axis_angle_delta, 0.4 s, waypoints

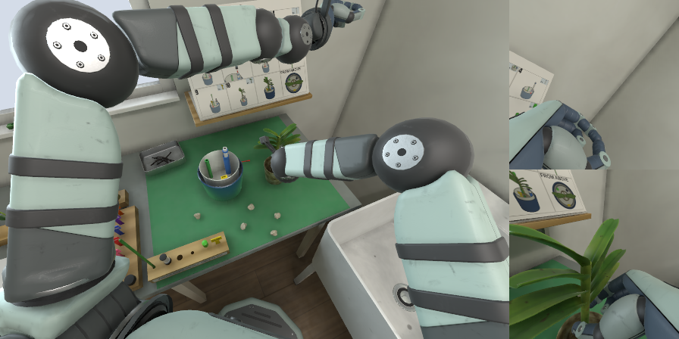R 607 63 940, 44 55 -71, 77 -64 -2, 12, tips 13 22 105, 13 56 106, 5 37 63, -8 34 56. L 682 -60 1324, 42 -91 1, -91 -42 1, 0, tips 15 -32 90, 16 -42 92, 6 -37 57, -8 -35 50. Base. Head 15 51. Camera 129 20 1446, 60 16 -78, 25 -97 0

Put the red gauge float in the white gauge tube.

right position: 0.0 -0.1 0.0; rotation: 0.55 -0.15 -0.82 0.1; gripper: 0.5; thumb: 0.0 0.6 0.0; index: 0.0 -0.6 0.0; middle: 0.0 0.0 0.0; ring: 0.0 0.0 0.0
left position: 0.0 0.0 0.0; rotation: 1.00 -0.02 0.00 0.1; gripper: 0.0; thumb: 0.0 -0.1 -0.1; index: 0.0 0.2 -0.1; middle: 0.0 0.0 0.0; ring: 0.0 0.0 0.0
base: 0.0 0.0 0.0
